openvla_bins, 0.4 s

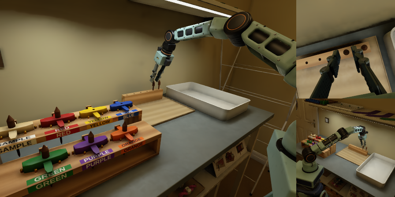R 43 -126 1041, -32 72 61, 78 -16 60, 32. Base. Camera 409, 7 -93 -36

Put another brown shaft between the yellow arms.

127 143 134 128 128 128 59 128 128 128
